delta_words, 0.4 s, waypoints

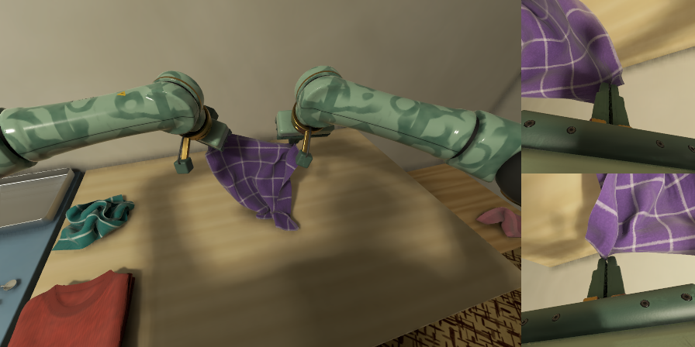R 83 309 473, -6 78 63, -99 1 -11, 2. L -112 309 457, 9 77 63, -91 -19 36, 2. Base. Head 0 42. Camera 1281, 0 67 74, 100 0 0

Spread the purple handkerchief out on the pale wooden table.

R up 53 near 3 tipaway 8 tipleft 1 open 3 L up 54 near 3 tipaway 8 tipleft 1 close 2 B500500500
